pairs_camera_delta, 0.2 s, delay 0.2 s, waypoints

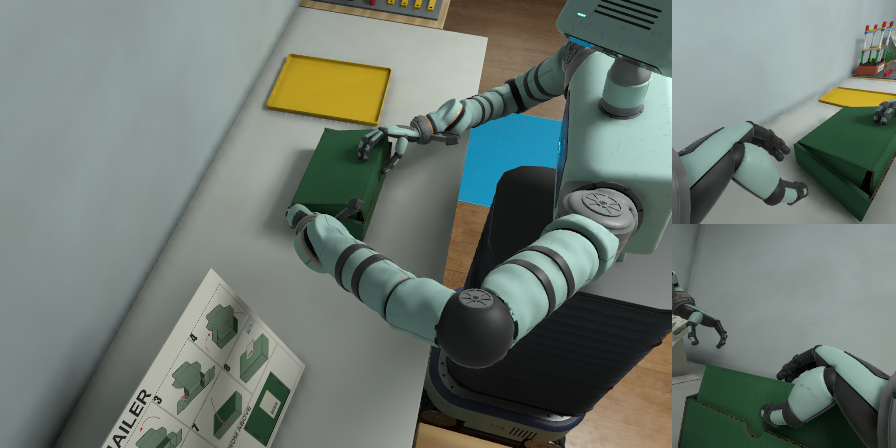R 85 -134 1222, -55 84 5, -81 -51 -29, 40, tips 14 14 105, 18 63 106, 3 70 107. L -37 -6 1066, 32 11 94, 83 46 -33, 40, tips 13 -13 104, 17 -66 105, 4 -66 105. Base. Camera 1812, 1 -60 -80

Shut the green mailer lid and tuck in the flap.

R: position x=+14 y=+11 z=+7 rotation rx=-5.3 ry=+15.4 rz=-11.9 grip=+15 thumb thumb_x=+0 thumb_y=-10 thumb_z=+0 index index_x=+0 index_y=+13 index_z=+0 middle middle_x=+0 middle_y=+8 middle_z=-1 | L: position x=+0 y=+0 z=+0 rotation rx=-0.1 ry=-0.2 rz=-0.3 grip=+1 thumb thumb_x=+0 thumb_y=+0 thumb_z=+0 middle middle_x=+0 middle_y=+0 middle_z=+0 | base forward=+1 left=+0 turn_left=+0.0
